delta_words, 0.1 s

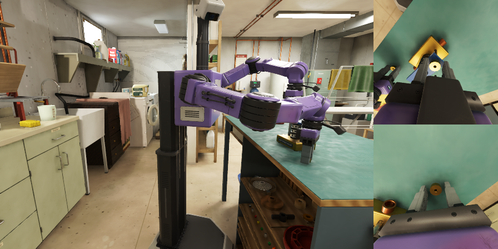R 469 292 696, -1 100 0, -67 0 -74, 44. L 522 161 934, 0 100 0, 76 0 65, 37. Base. Camera 307, 0 22 98, 100 0 0

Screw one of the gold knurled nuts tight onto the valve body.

R right 0 L right 0 ccw 39 B500500500
